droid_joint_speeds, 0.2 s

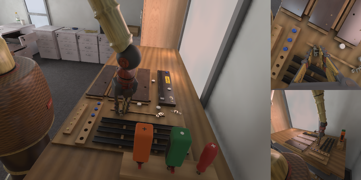R joints 17 28 32 92 17 36 44, 543 -110 41, -7 20 -98, 97 25 -2, 25. Torso joints 276. Base. Camera 494 -615 487, 18 81 -55, 98 -17 6

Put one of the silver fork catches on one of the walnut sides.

[0.00, 0.01, 0.00, -0.01, 0.00, 0.01, 0.00, 0.95, 0.000, 0.000, 0.000, 0.00]
